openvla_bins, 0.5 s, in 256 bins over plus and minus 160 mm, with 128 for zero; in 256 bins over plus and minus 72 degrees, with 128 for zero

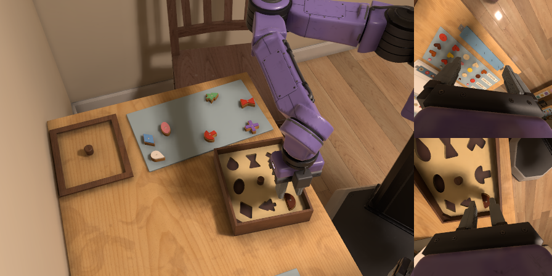R 178 111 939, 0 61 80, 98 -17 13, 30. L 319 255 643, 0 61 80, 80 47 -36, 94. Base. Camera 1694, 0 -61 -80

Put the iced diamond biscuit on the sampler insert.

53 92 149 128 127 127 94 128 128 128 128 128 128 255 128 128 128
